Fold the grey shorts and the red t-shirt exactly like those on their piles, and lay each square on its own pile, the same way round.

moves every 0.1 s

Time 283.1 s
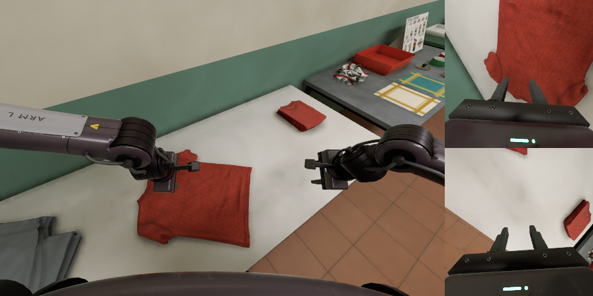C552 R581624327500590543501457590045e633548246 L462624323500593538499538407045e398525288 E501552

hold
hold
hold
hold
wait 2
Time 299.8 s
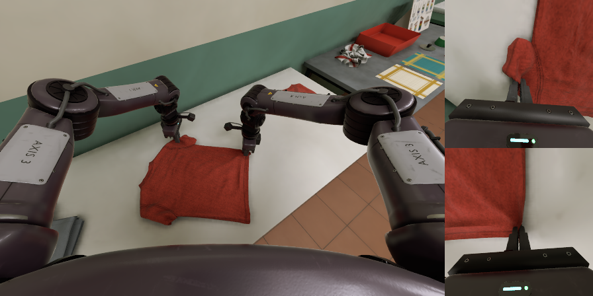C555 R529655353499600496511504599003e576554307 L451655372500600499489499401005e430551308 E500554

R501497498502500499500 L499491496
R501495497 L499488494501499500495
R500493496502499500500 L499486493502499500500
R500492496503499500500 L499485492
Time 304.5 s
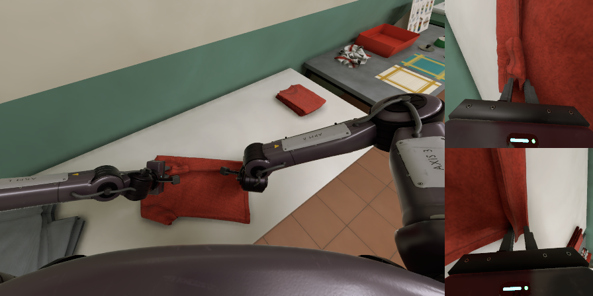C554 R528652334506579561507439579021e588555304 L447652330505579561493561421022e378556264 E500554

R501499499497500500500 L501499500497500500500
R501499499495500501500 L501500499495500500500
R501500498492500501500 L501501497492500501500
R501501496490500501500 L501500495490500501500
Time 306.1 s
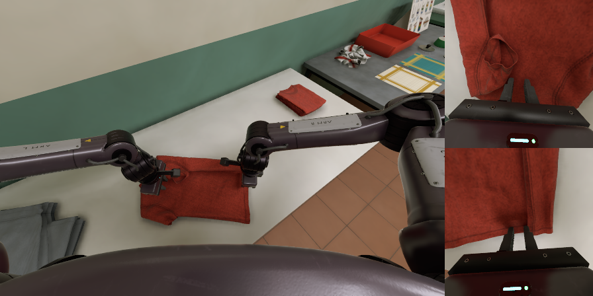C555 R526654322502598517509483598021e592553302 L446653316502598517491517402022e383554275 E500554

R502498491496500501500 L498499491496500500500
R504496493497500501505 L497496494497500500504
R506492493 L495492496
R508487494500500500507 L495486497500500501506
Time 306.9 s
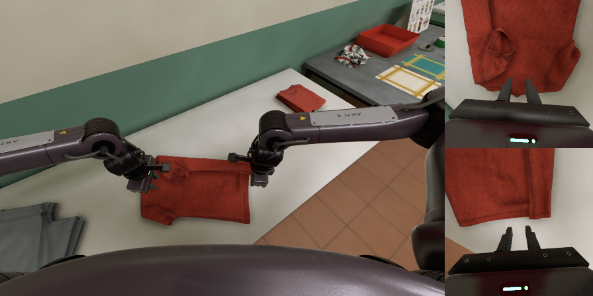C554 R533641318501599514509486599028e599547298 L441641313501599514491514401028e380549269 E500554

R508483498e505484496 L496483500
R503494499500500500503 L499494499500500500503
hold
hold
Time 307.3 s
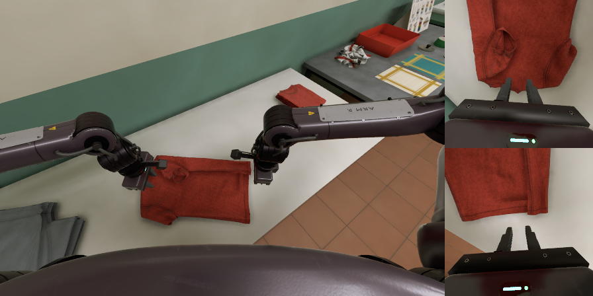C554 R534638318501599514509486599028e601542297 L440638313501599514491514401031e379548268 E500554

hold
hold
hold
R500500496 L505500510501500500495
R500500495 L510500522501500500492
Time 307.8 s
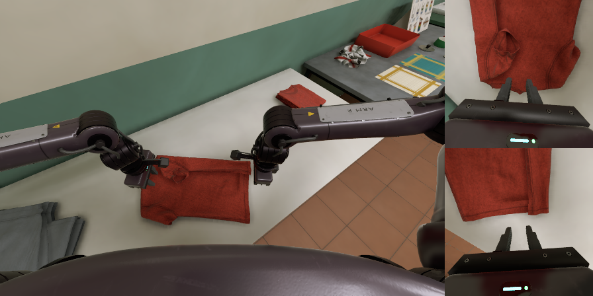C554 R534638317501599514509486599031e601542297 L441638317502599515491515402031e380548269 E500554

R500500495499500500500 L512499525e514497525
R500500494 L512500523501500500488e513496523
R500499493 L512500522
R499499493500500500503 L511499521501500500496
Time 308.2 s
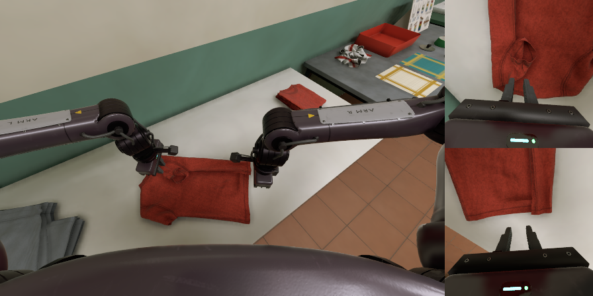C555 R534638315501599513509487599031e601542297 L446638327502599516491516402015e385547279 E500554

R499499494 L511499520502500500500
R499500493499500500500 L511501519
R499500493 L512503519
R499499494500500500504 L512505520502500500500
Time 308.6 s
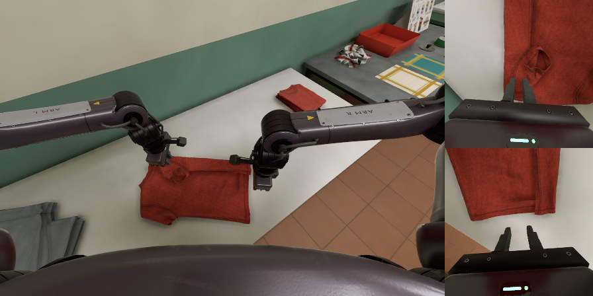C555 R533638313501599512509488599034e600542297 L451639335502599517491517402015e391547286 E500554

R499499494500500500500e496497502 L512509519503500500500
R499500493e496494502 L511514517
R499500493499500500500 L508517511502500500500
R499500493 L505518505
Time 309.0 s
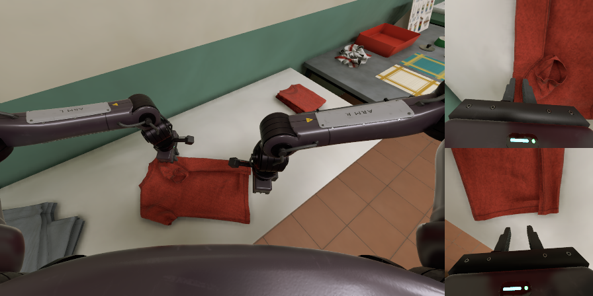C555 R532638310501599511509488599035e599541298 L455646343501598520491520402015e396550291 E500554

R498499493 L503519499
R498499493500500500503 L502518498
R498500493 L501512496
R498500493499500500500 L501505495
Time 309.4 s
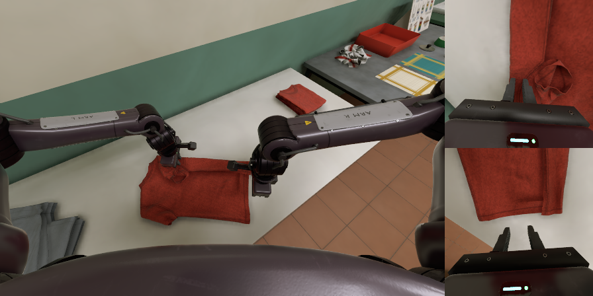C555 R531638307501599511509489599038e598541298 L456653342502598520491520402015e398554292 E500554

R499500493 L502501493
R499500493 L502500490
R499500492 L502499487
R498499493 L501499484
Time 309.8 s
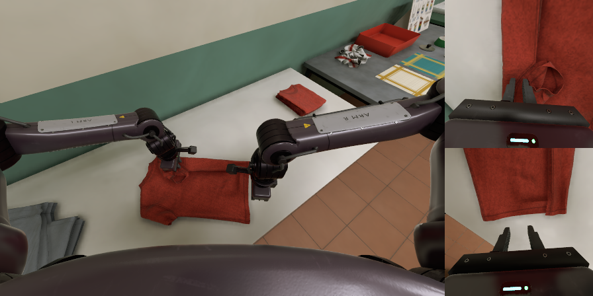C555 R531638304501599510509490599038e598542299 L457653338502598521491521403015e397554291 E500554

R498499493499500500500e496496502 L501500482500500500497e497499497
R498500493e495494502 L501500481e497498497
R498500493e496496502 L501499480e495498496
R498500492500500500503 L500499479
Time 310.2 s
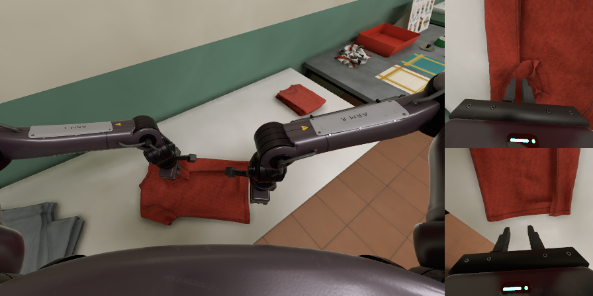C555 R530638302501600509509490599038e596540300 L457653330502598521492521403012e394554289 E500554

R498500492 L500499478
R498500492499500500500 L499500478
R498500493 L498500478
R498501493 L497500479500500500503
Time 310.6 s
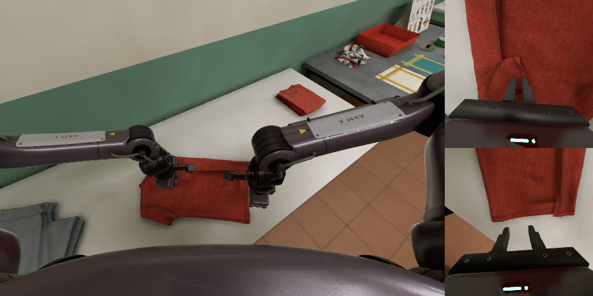C555 R529639299501600509509491599041e595541301 L456653320502598521491521403012e391554285 E500554

R498501492 L497499480
R498501492499500500500 L496499481500500500506
R498502493 L495498481499500500500
R498503493 L494496482498500501506
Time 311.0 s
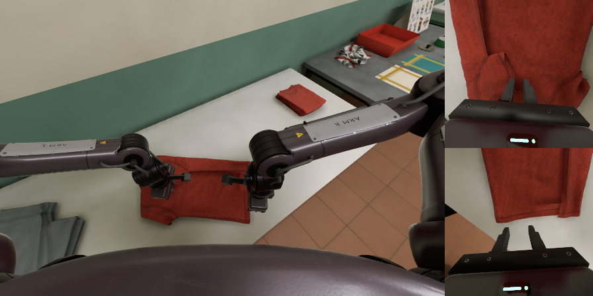C554 R528640296501600508509492599041e593542302 L454653312502598520492520402024e388555281 E500554

R498503492499500500500 L491491483497500501500
R498503492 L489486483496500500506
R497504492 L487483482496500500500
R497504491 L487482482496500501505
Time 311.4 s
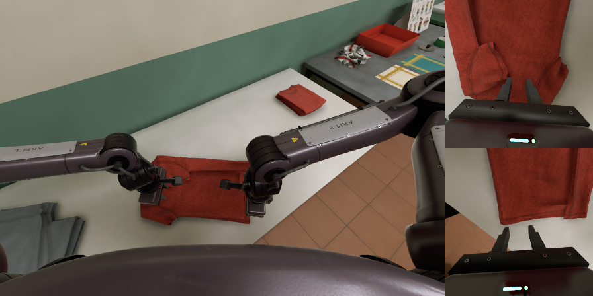C554 R526641293502600507509493599041e591543303 L449647305501599514491514401035e383552275 E500554

R497504491499500501500 L488485482495500501500
R497505492 L489489483495500500503
R498506492499500500500 L490494483496500500500
R497505492 L491498484497500501503
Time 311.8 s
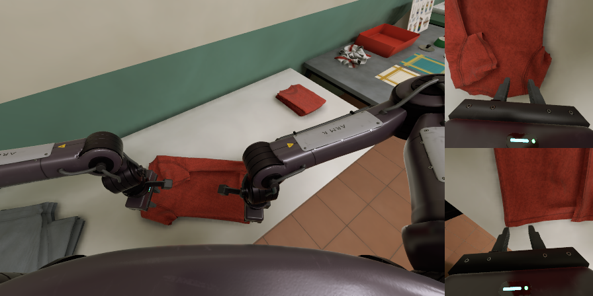C554 R525644290501600505509495599041e589546304 L444643299501600508491509401038e379550268 E500554

R497505492 L493500484497500501500
R497506492499500500500 L494501485497500500503
R497506491 L495501485497500500500
R497506491 L495502485497500501500
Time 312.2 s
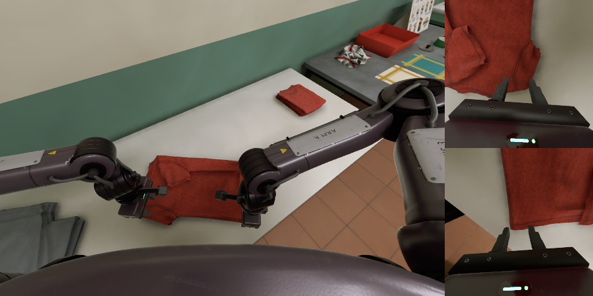C554 R523646286501600504509496600041e586548305 L441643292500600503491503400044e377550264 E500554

R497506491 L495504485497500501500e498499496
R498506492499500501500 L496506486497500500500e500497497
R499503495 L499503492e498499498
L501500497500500500503
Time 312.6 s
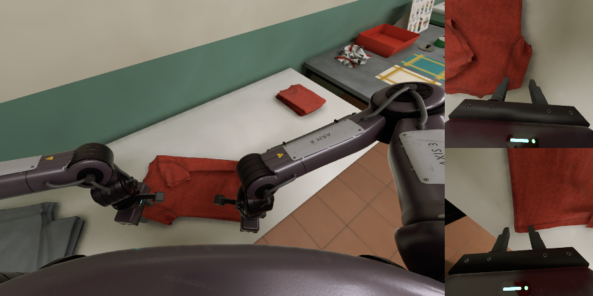C554 R522648284501600503509497600041e585550306 L440645287500600500491500400044e376550262 E500554

hold
R501500499
hold
hold
hold
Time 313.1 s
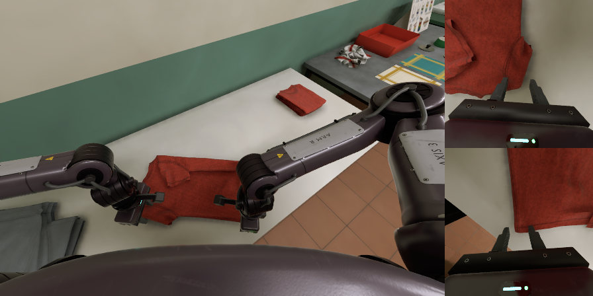C554 R522648284500600503509497600041e585550306 L440645287500600500491500400047e376550261 E500554

R501503499 L500503499
R501506499 L500508498
R501508498e498501501 L501511498501500500500
R501509498e497503500 L501513498
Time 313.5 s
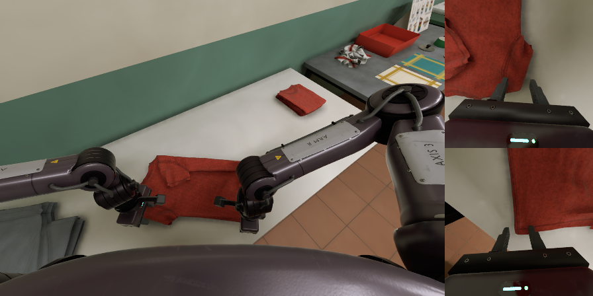C554 R522651284500600503509497600041e584551306 L439648287500600501491501400047e376551262 E500554

R501510499 L500514498501500500500
R501511499 L500513498502500500500
R502509499 L501511498
R502507498 L501509498501500500500
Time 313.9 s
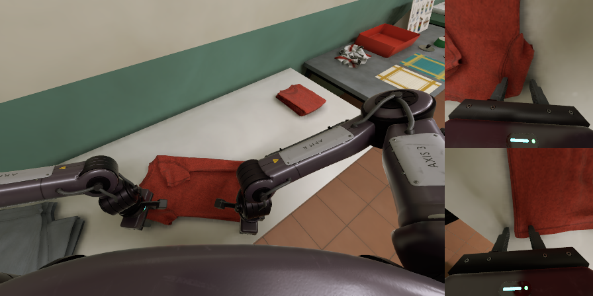C554 R523656284501600503509497600041e584554306 L439655287500600503491503400047e377553262 E500554

L501505499
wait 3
L501501499
hold
L501501499
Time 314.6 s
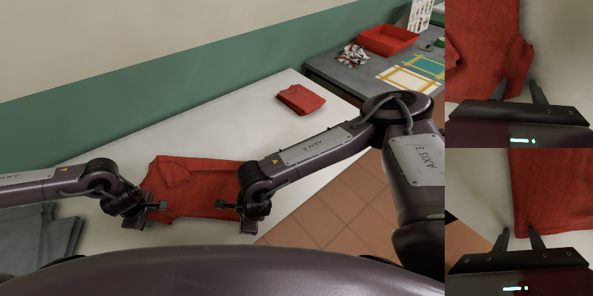C554 R522656284500600504509496600041e584555306 L439656287500600503491503400047e376553262 E500554

hold
hold
R501501499500500500488 L501501499500500500481
hold
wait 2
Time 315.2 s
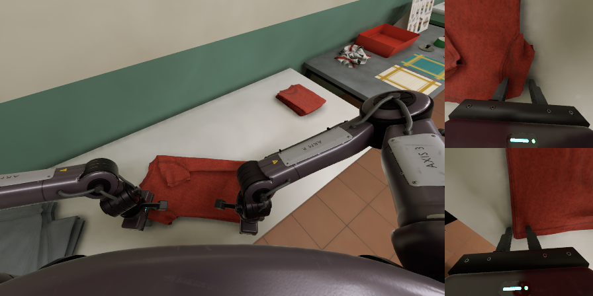C554 R523656284501600504509496600029e584555306 L440656287501600504491504400036e376553262 E500554

hold
R501501498499500500497
hold
hold
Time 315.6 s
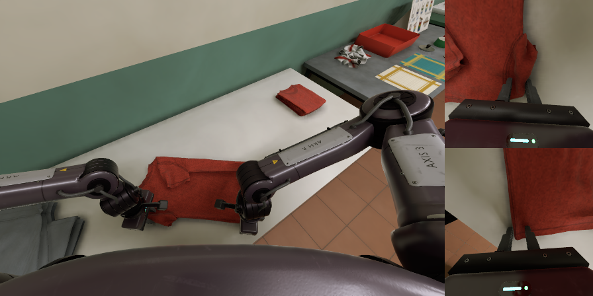C554 R522656284501600504509496600026e584555306 L440656287501600504491504400028e376553262 E500554

R501501499500500500490 L500501498499500501490
L500501498499500501490
R501501498499500500497 L500502498499500500490
hold
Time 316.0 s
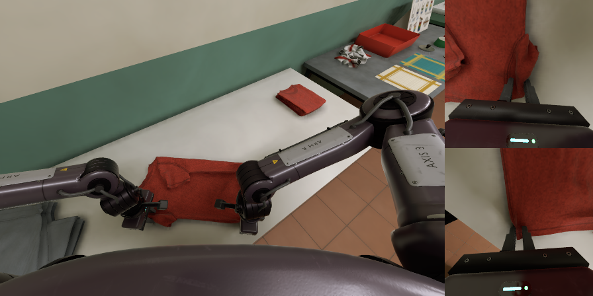C554 R522656284501600504509496600013e584554306 L439656287500600504491504400018e376553262 E500554

hold
L500502497499500501497
hold
L500502497499500500497
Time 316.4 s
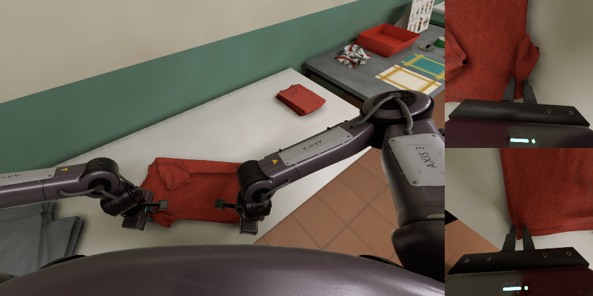C554 R522656284501600504509496600013e584554306 L439656287500600504491504400013e376553262 E500554

hold
hold
R500501498500500500493 L500502498499500501493
R500501499500500500493 L500502498499500501493
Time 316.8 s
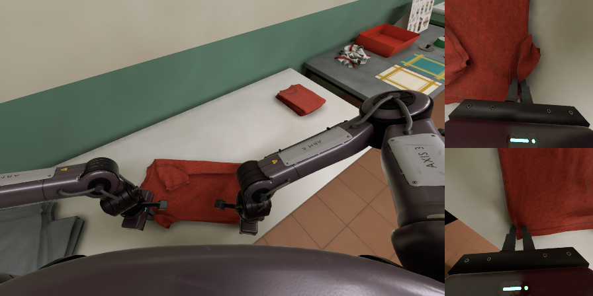C554 R522656284501600504509496600013e583555306 L439656287500600504491504400005e376553262 E500554

R501501499500500500493
R501501499499500500494
hold
hold
R501501498500500500500
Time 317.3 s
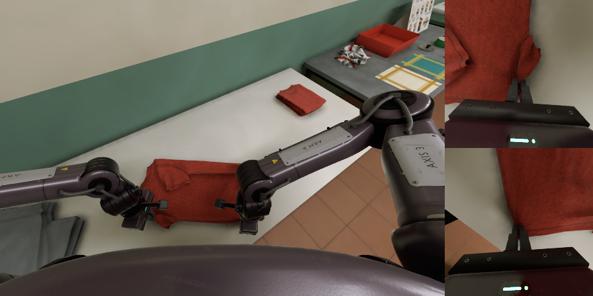C554 R522656284501600503509497600004e584555306 L439656287500600504491504400005e377553262 E500554

hold
hold
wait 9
L500502498500500500500
hold
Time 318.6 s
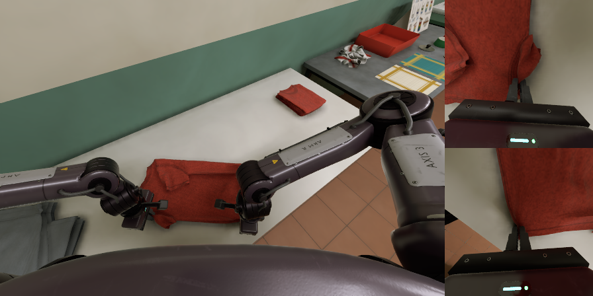C554 R522656284501600504509496600004e584555306 L439656287500600504491504400005e376553262 E500554

hold
hold
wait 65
R501499499499500500500 L500499498498500500500
R501496500498499500500 L500495499
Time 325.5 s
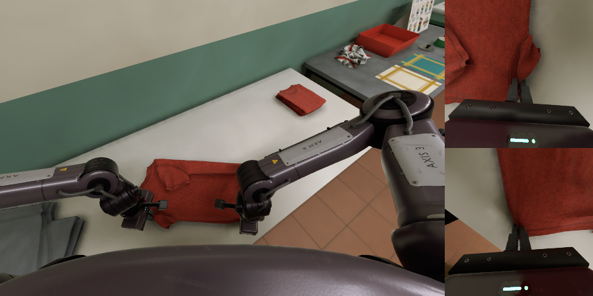C554 R522656284501600503509497600004e584554306 L439655287500600503491503400004e376553262 E500554

R501493501498499500500 L500492501498499501500
R502492502498499501500 L500490502498499501500
R502492503498499501500 L501490504497499500500
R502491503497499500500 L501489505497499500500
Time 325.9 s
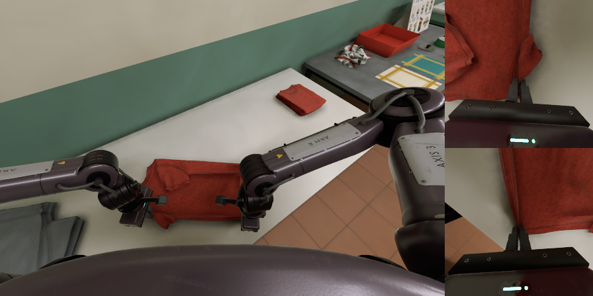C554 R523652285500600500507500600004e587552305 L439652288500600499492499400004e377552263 E500554

R502490504497499500500 L500489505497499501500
R501491506496499501500 L500489507496499501500
R501491508494499501500 L501489509494499501500
R502490510492500500500 L502489511492500501500
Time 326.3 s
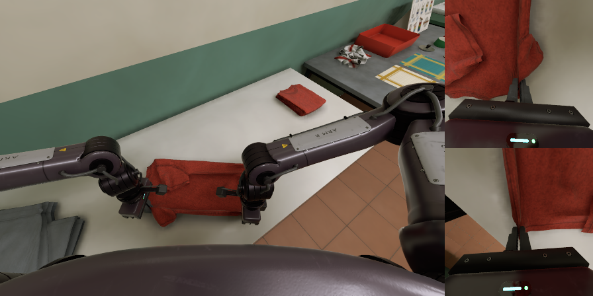C554 R523648288499600493506507600004e590549304 L439647291499600493494493400004e379551267 E500554

R502491511490500500500 L502490513490500501500e512490525
R501492513490500501500 L502491515490500500500e514486526
R502495513490500501500 L501494515490500501500e517487527
R502498512490500501500 L501498514489500501500e520488529
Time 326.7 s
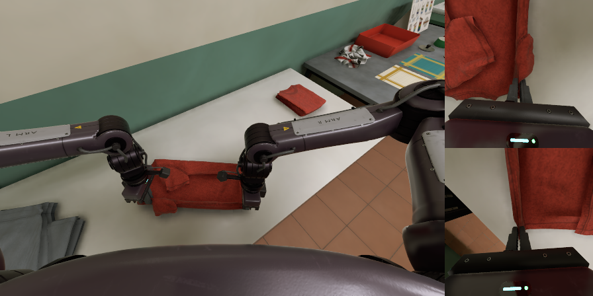C554 R524646293499598478506522597004e591547303 L439644298498597478494478403004e384546278 E500554

R501501512489500501500 L502501515489500501500e523489530
R501503512489500501500 L502504516489500501500e526493530
R502505511489500500500 L501505514489500501500e525498527
R501505510490500500500 L501506513490500501500e526500525
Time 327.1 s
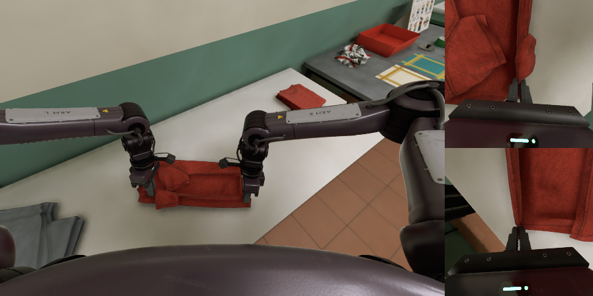C555 R524646299498592462506538592004e588549304 L440645305497592461494461408004e395543289 E500554

R501506509491500500500 L501507510491500501500e526501523
R502506508492500500500 L501506509492500500500e526501520
R501506506493500501500 L501506508493500500500
R500506505494500501500 L501506507495500501500
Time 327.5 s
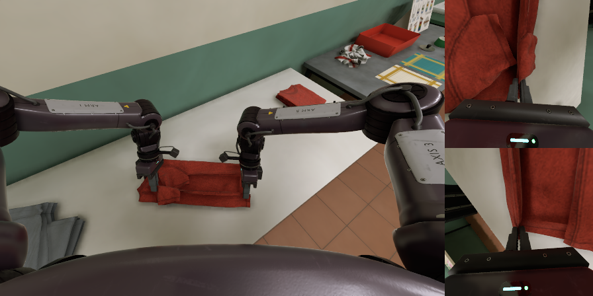C555 R524649303497587450505550587004e583551306 L440648309497586450495450414004e405543298 E500554

R501507504495500500500e484502505 L501506504495500501500
R501507504496500500500e484499505 L501506503495500500500e522505512
R501506503496500500500e485500504 L501506502496500500500e521503511
R501505502497500501500e488499503 L501505502498500500500e516501508
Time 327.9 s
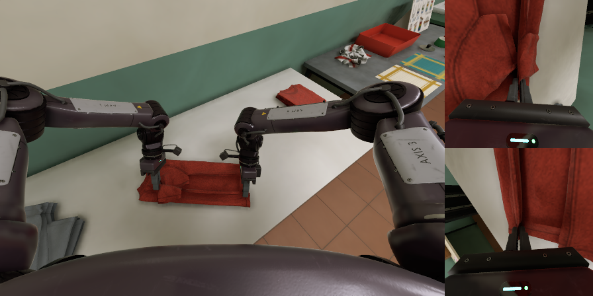C555 R524652305497583444505556583004e577552307 L440651311496582443495443418004e413545302 E500554

R501502500498500500500e491500502 L501502501499500500500e511502505
hold
R500500499
R500500499 L500500498
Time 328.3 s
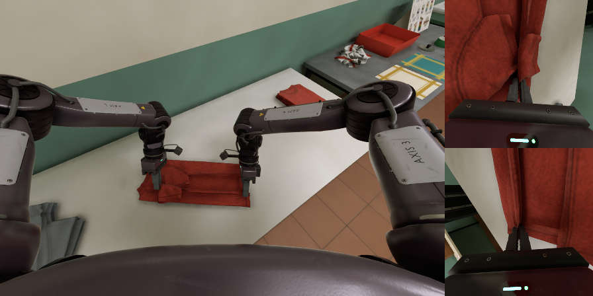C555 R524653305497582443505558582004e575552308 L441652312496582442495442418004e415545303 E500554

hold
hold
hold
L499500498
hold
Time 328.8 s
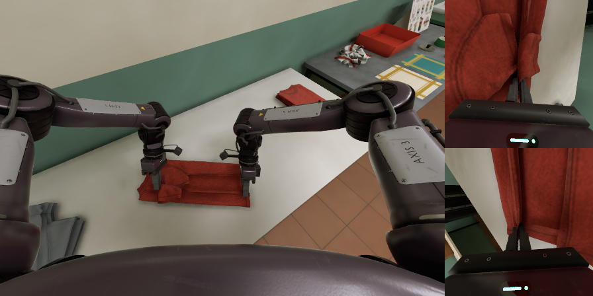C555 R524653305497582443505558582004e575552308 L440652312496582443495442418004e414545303 E500554

hold
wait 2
R501499499501500501505 L501497500500500500504
R501498499501500501511 L501495500501500500510
R501497499502500500500 L501495500502500500500
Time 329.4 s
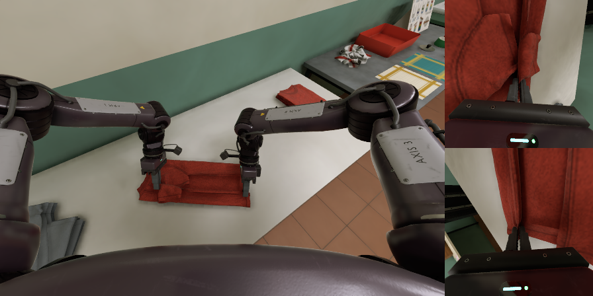C555 R524653305496582443505557582004e576551307 L440652312496582443495443418005e414545302 E500554

R501497499502500500518 L501496500502500500517
L501497500502500500500
R501499499501500500500
R500499499503500500500 L501499499502500500500
